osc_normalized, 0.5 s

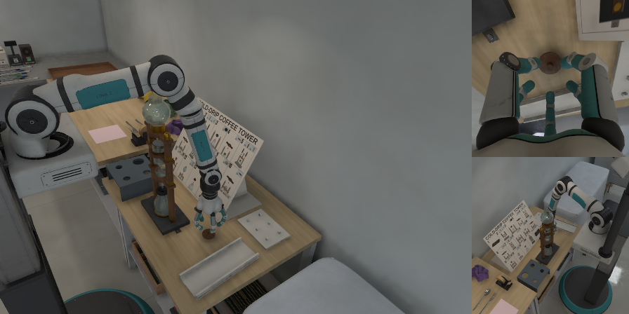R 538 -127 75, 0 0 -100, 31 -95 0, 62, tips 0 -39 147, 37 -12 147, 23 32 147, -23 32 146, -37 -12 147. Base. Camera 20 -925 1012, 52 66 -54, 81 -59 6

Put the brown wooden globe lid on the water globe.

[-0.003, -0.002, -0.101, 0.000, 0.000, 0.000, 0.22, 0.000, 0.000, 0.000, 0.000, 0.000, 0.000, 0.000, 0.000, 0.000, 0.000, 0.000, 0.000, 0.000, 0.000, 0.000, 0.000, 0.000, 0.000]
